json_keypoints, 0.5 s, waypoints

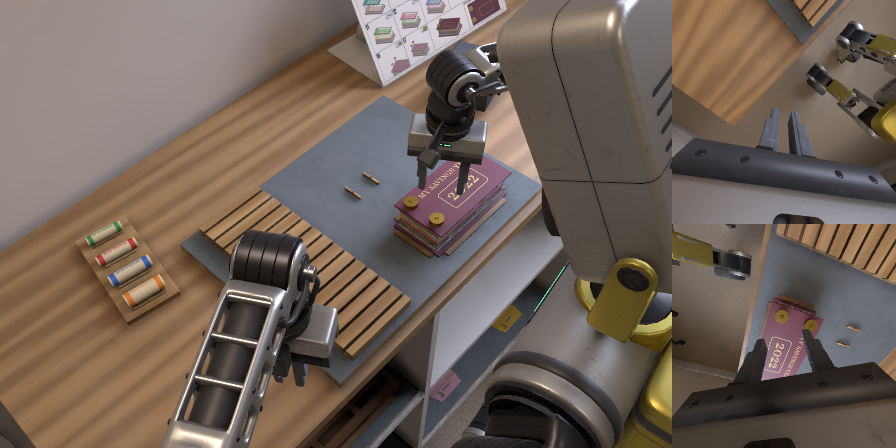R 369 -211 163, 1 0 -100, 91 42 1, 50. L 313 218 250, 0 0 -100, -91 -42 0, 14. Base. Camera 23 454 956, 42 -48 -77, -79 -61 -5
{"right": {"points": [367.7, -210.9, 282.5, 337.0, -225.3, 162.2, 400.2, -195.9, 162.8]}, "left": {"points": [312.6, 217.4, 369.6, 297.6, 210.6, 249.6, 328.5, 225.1, 249.7]}, "base": [0.0, 0.0, 0.000]}

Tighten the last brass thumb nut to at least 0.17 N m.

{"right": {"points": [381.3, -238.9, 314.6, 349.9, -252.8, 194.4, 413.0, -223.3, 194.7]}, "left": {"points": [312.7, 218.4, 369.8, 297.2, 210.9, 249.9, 328.1, 225.4, 249.8]}}
